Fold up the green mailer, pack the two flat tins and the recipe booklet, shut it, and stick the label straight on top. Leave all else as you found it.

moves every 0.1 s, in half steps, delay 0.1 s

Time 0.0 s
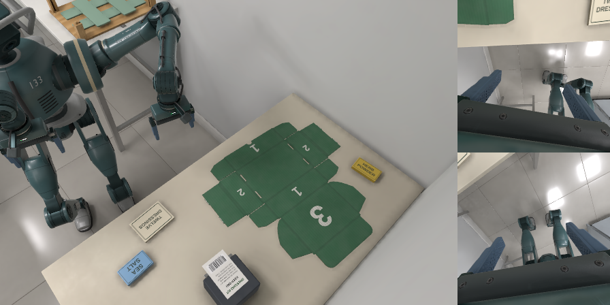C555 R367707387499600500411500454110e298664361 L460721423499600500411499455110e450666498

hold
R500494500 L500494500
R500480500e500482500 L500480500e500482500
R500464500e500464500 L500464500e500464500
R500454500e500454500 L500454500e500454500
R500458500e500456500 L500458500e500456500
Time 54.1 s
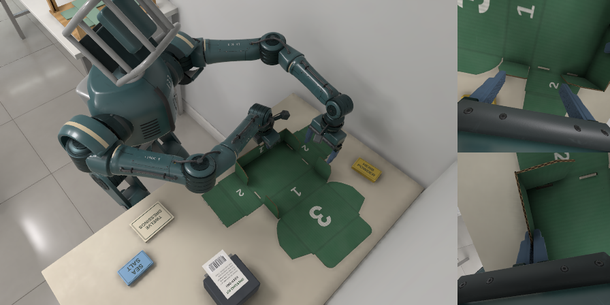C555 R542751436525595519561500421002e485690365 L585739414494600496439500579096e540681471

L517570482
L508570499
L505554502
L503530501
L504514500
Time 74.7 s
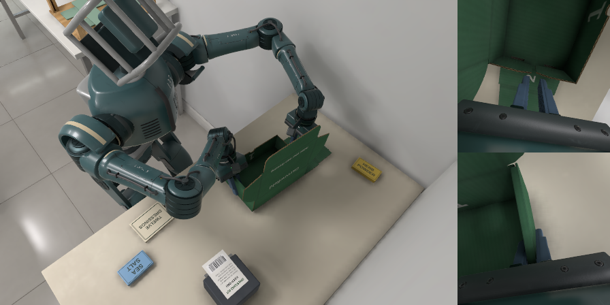C555 R511756387531587461421501438009e474680339 L561740424496600494437502578008e538677498

R443502456e469494456 L457488468497494499500
R446502459e469494461 L466488475497488499500
R463502472e478496472 L491496499497470499500
R481500486e489498489 L519504520496450500500
R491500495 L539508536494438500500e492500538
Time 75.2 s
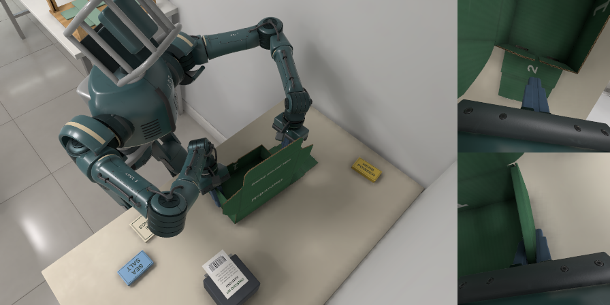C555 R499756377531586461421501439009e468679331 L554738420499600492425505566000e538676499

L543510541493436499500e491504541
R500502500 L545510540493436499500e490504539
R500504500 L542516539494438500500e491510532
R502504499 L542518535493436499500e492508527
R500504500 L540526529491436499500e493510525
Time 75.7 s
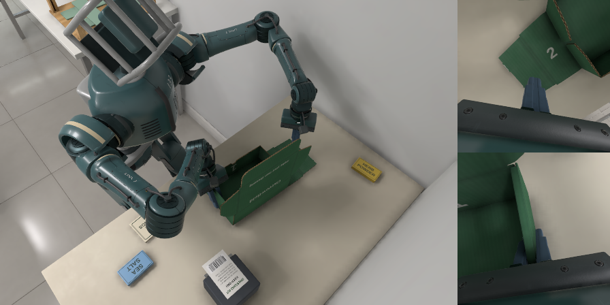C555 R498756377531586461421500439009e467679330 L565741430506599486401508513000e535677508

R500506500 L539532525488438498500e495514519
R500508500 L537538522488438498500e496516517
R500508500 L535542518488438498500e497514510
R499508498 L534540514489442500500e500516504
R499508498 L526534511491454499500e501516502
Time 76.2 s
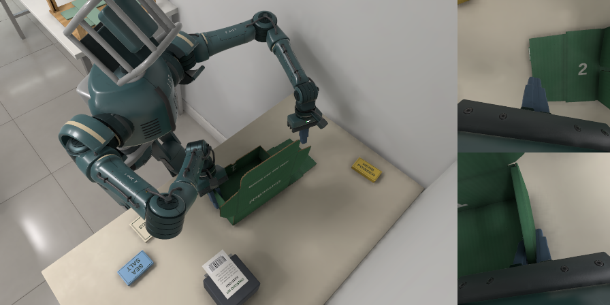C555 R498757377531587462421501439009e467680330 L575750436516597483411507456000e534681511

R499508498496500502500 L518524508493466499500e501512502
R499508498 L508512503496482500500e499502503
L503504501
L500502500500500500500
hold
